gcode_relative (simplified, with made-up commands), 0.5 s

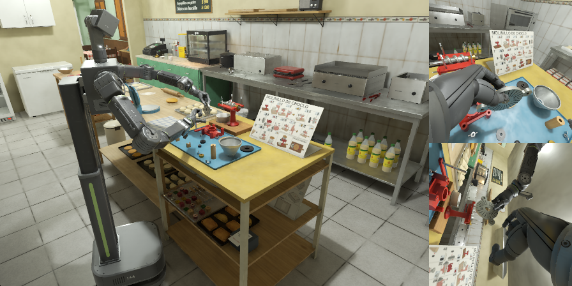R 553 -79 221, 97 17 -19, -7 89 45, 26, tips 13 13 91, 13 66 91, 6 37 62, -8 34 56, -18 33 50. L 612 70 245, 4 -75 -67, -99 -13 9, 3, tips 13 -31 105, 19 -46 105, 8 -47 105, -9 -36 47, -18 -35 43. Base. Camera 123 -1553 765, 28 86 -42, 95 -33 -3

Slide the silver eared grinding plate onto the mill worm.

T1 G91 G1 X-0.4 Y-0.1 Z0.2 A0.0 B0.0 C0.0 S26.5
T2 G91 G1 X-0.2 Y0.3 Z0.3 A0.0 B0.0 C0.0 S0.0
M100 (base) -13.5 -11.0 -5.7
